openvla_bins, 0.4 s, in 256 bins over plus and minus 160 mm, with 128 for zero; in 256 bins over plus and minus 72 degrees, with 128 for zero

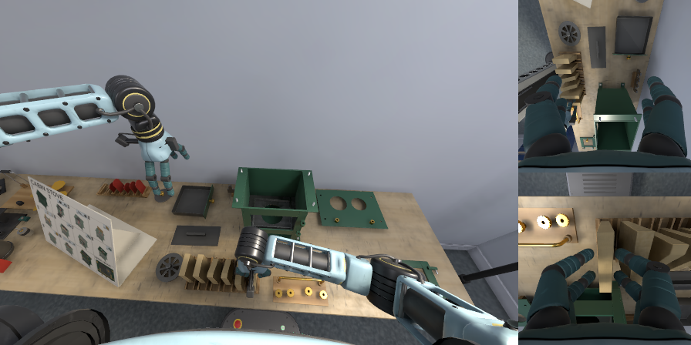R -18 311 602, 0 64 77, -100 -4 3, 27, tips 19 -22 131, 19 22 131, -19 21 131, -19 -22 131. L -244 -1 524, 0 64 77, 6 -77 64, 112, tips 19 66 131, 19 -66 131, -19 -66 131, -19 66 131. Base. Camera 787, 0 -64 -77

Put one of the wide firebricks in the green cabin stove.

128 128 128 128 128 128 39 128 133 128 128 124 128 128 124 127 128 132 128 128 128 128 128 128 128 255 128 128 128 128 128 128 128 128 128 128 128 128 128 128 128
